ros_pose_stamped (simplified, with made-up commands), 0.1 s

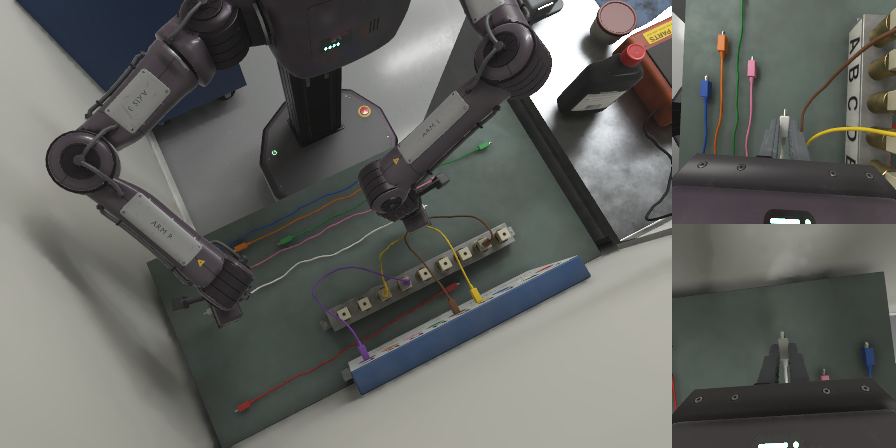R 440 -482 63, 2 -39 -92, -100 2 -3, 12. L 438 26 66, 2 37 -93, 100 -4 0, 12. Base. Camera 602 -259 1143, -19 9 -98, 44 90 0
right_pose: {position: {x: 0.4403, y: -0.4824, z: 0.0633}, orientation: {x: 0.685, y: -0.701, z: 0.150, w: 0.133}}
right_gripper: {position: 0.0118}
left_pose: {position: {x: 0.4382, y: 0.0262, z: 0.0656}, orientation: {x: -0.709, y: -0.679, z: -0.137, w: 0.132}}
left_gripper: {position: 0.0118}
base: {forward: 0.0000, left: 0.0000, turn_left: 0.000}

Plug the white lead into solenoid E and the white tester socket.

right_pose: {position: {x: 0.4428, y: -0.4551, z: 0.0896}, orientation: {x: 0.663, y: -0.730, z: 0.137, w: 0.091}}
right_gripper: {position: 0.0000}
left_pose: {position: {x: 0.4412, y: 0.0373, z: 0.0960}, orientation: {x: -0.746, y: -0.638, z: -0.144, w: 0.124}}
left_gripper: {position: 0.0000}
base: {forward: -0.0001, left: 0.0001, turn_left: 0.000}
